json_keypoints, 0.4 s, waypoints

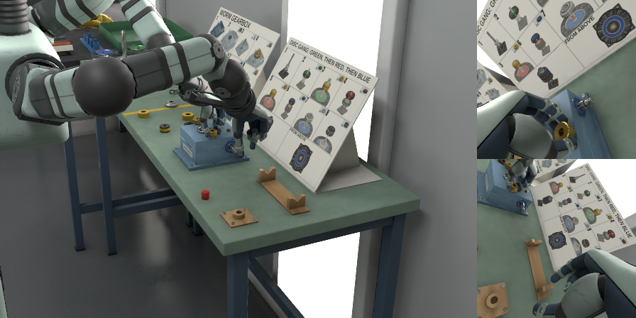R 449 -313 171, 0 0 -100, 82 58 0, 20, tips 13 16 105, 13 62 105, 5 37 62, -9 34 55. L 487 -19 93, 0 0 -100, -92 -39 0, 18, tips 14 -23 104, 20 -54 105, 5 -55 105, -8 -34 52. Base. Camera -51 -1400 695, 37 83 -42, 92 -40 1
{"right": {"points": [449.3, -312.2, 291.5, 432.5, -324.3, 171.5, 465.6, -301.0, 171.4], "thumb": [12.5, 16.3, 104.6], "index": [12.9, 62.1, 105.3], "middle": [5.4, 36.8, 62.0], "ring": [-8.6, 34.1, 55.1]}, "left": {"points": [487.5, -19.4, 213.4, 469.3, -26.9, 93.5, 504.6, -11.8, 93.3], "thumb": [14.0, -23.4, 104.2], "index": [20.4, -54.0, 105.0], "middle": [4.5, -54.9, 104.8], "ring": [-8.5, -33.6, 51.6]}, "base": [0.0, 0.0, 0.000]}

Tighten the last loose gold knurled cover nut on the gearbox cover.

{"right": {"points": [449.4, -311.3, 291.6, 432.7, -323.5, 171.7, 465.7, -300.3, 171.5], "thumb": [12.5, 15.9, 104.6], "index": [12.8, 62.5, 105.3], "middle": [5.4, 36.8, 62.1], "ring": [-8.6, 34.0, 54.3]}, "left": {"points": [487.5, -18.1, 213.5, 476.0, -14.6, 93.6, 498.2, -22.1, 93.5], "thumb": [13.4, -39.3, 99.3], "index": [19.0, -45.7, 102.4], "middle": [4.5, -47.9, 102.5], "ring": [-8.5, -34.1, 49.2]}}
